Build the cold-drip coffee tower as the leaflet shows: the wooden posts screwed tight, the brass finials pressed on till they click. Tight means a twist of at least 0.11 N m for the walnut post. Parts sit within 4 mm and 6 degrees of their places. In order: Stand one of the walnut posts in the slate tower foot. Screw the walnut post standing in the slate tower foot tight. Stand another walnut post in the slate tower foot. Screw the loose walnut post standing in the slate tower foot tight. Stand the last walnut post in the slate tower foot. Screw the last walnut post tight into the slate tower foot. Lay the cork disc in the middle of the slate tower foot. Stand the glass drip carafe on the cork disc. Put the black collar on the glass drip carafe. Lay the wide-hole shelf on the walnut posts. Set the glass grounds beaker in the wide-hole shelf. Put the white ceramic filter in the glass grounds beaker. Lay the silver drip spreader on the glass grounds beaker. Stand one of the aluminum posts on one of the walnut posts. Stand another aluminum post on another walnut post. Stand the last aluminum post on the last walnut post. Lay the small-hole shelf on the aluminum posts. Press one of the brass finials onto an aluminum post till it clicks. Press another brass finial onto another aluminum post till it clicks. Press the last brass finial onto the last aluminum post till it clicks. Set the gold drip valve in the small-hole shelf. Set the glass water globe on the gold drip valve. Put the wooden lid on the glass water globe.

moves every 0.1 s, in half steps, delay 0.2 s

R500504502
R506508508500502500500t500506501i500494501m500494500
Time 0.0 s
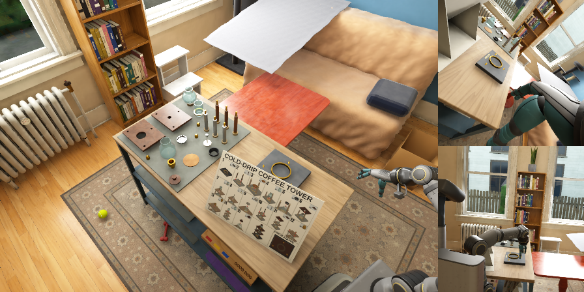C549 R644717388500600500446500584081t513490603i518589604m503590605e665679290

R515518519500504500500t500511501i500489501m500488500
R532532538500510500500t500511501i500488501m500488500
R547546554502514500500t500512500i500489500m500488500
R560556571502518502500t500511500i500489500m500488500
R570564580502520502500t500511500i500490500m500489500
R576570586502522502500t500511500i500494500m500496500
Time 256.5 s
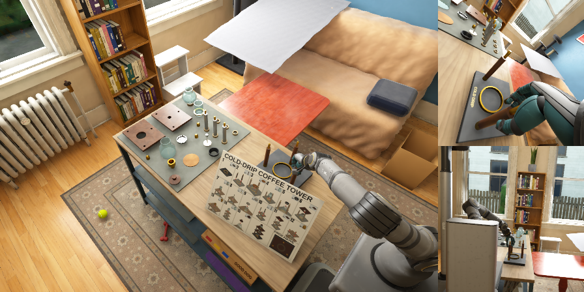C549 R579727415500600500490500599034t513516605i518563605m503563605e589643321

Rt500504499i500498500
Rt500501500i500499500
R500502502t500503500i500499500
Rt500499500m500498500
R502504500498476500500
R502508498498444500500
R504506498498414500500
R502500502500392502500
R500494504502378502500
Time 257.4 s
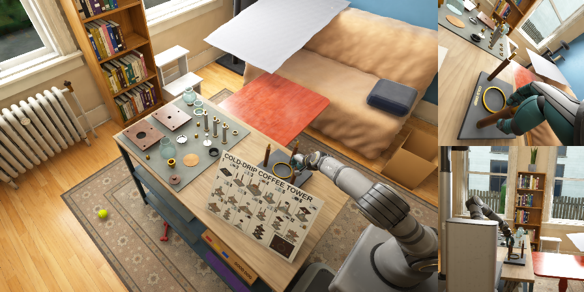C549 R579728414501600498468502595031t513517604i518561605m503561605e598635329

R500496504502370504500
R500500502502366504500
R502502500500366504500
R504504500500366502500
R504504500498366502500
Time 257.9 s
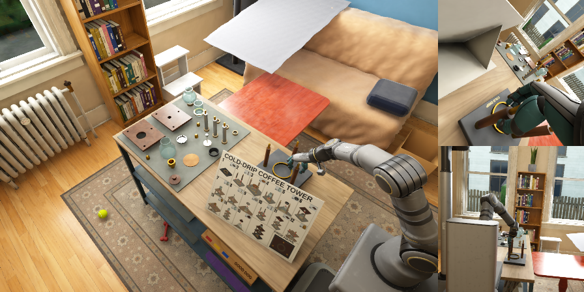C549 R579727415500600500408500538031t513517604i518561605m503561605e608635345

R506506500498366500500
R504506498498366500500
R504506498498366500500
R502506498498368500500
R504504500498380500500
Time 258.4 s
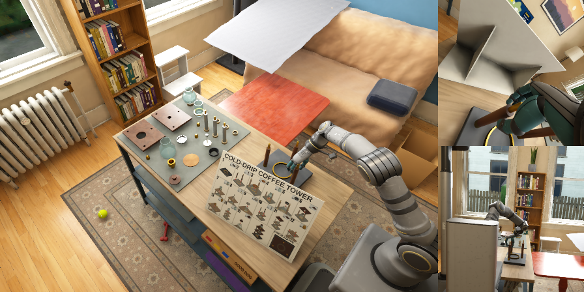C549 R579727415500600500414500449031t513517604i518561605m503561605e607649360

R502504500498418500500
R502502500500456500500
hold
R500502500
hold
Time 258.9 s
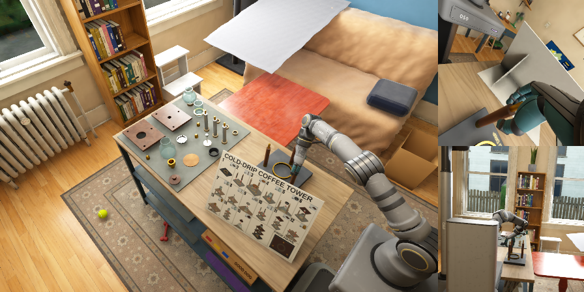C549 R580727415500600500453500412031t513517604i518561605m503561605e606660366

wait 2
Rt500501500i500499500
Rt500505500i500495500m500496500
hold
Ri500495500m500496500
Rt500504500i500495500m500496500
Rt500504500i500495500m500496500
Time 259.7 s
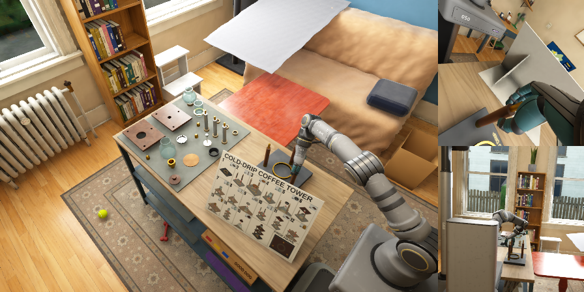C549 R580727415500600500453500412023t513521604i518557605m503558605e606660366

Ri500495500m500496500
Rt500504500i500500499m500496500
Rt500499500i500501499m500496500
Rm500496501
Rm500495500
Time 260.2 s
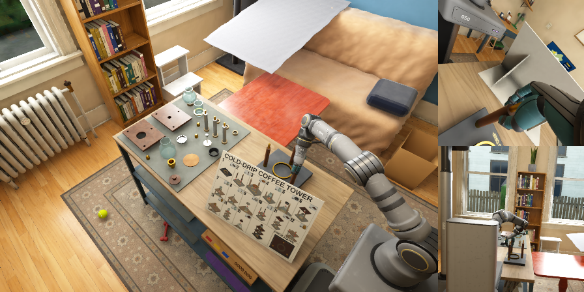C549 R580727415500600500453500412016t513524605i518554605m503552605e606660366

Rt500504499i500499500m500500499
Rt500508498i500497499m500500498
R502502500
Ri500496499m500498499
Rt501507498
Rt501508498i500495499m500497499
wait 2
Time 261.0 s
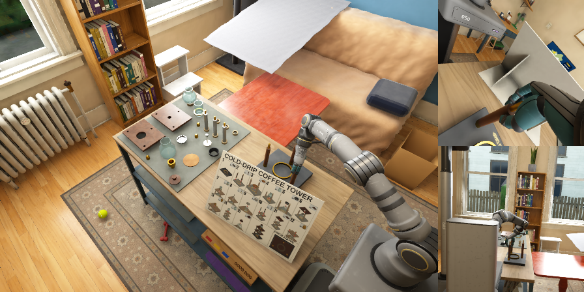C549 R580727415500600500453500412013t513526604i518554605m503550604e606660366

R500502500500534500500
R500502500500580500500
R500502500500622500500
R500500500500644500500
R500500500500652500500t502510498i499494499
R498500500500654500500t503512497i499493498
R500502500500656500500t503513496
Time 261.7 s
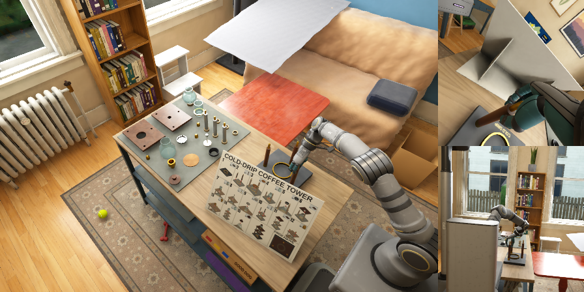C549 R580727415500600500410500456013t512526604i518553605m503549604e607646358

R500502500500656500500
R500502500500656500500t504514496
R500502500500654500500m501500500
R500504500500646500500e455490406
R500506500500634500500e398538389
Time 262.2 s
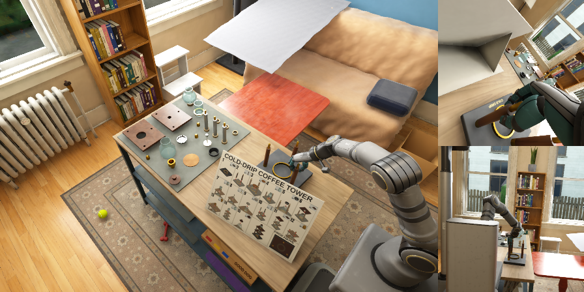C549 R580727415501600499418501557012t511526604i518552605m503548604e608633340

R498504502504618498500e358590375
R494498504506582498500t504511496i499491497m500498500
R492494504506546498500
hold
hold
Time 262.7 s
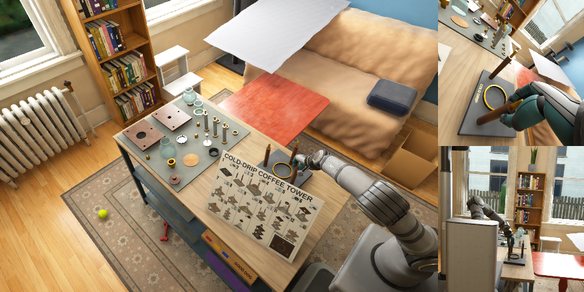C549 R581728414500600498485502599012t512527604i518554605m504549604e589643322

hold
hold
hold
R500504500500500500500
hold
Rt505513496i500492498m499500500
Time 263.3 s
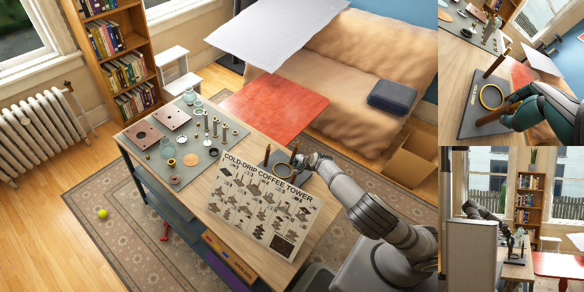C549 R580728415500600499490501600012t512526604i517553605m504549605e588644320

R498502502
R500502502500500500500
R500504502
Rm501498499
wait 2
R498502502t502506499i500495499m500499500
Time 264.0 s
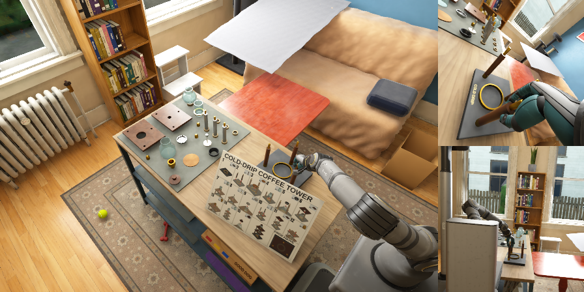C549 R581728414500600500491500600012t513527604i518554605m504548604e588644320

R494498504500498500500t499500500i500501500m499500500
R492498506t500499500m499502500
R494498506t500499500i500502500m500503500
R496500504500498498500t501499500i500503500m500503500
R500502502t501499499i500503500m500503500
Rt501494499i500506500m500510500
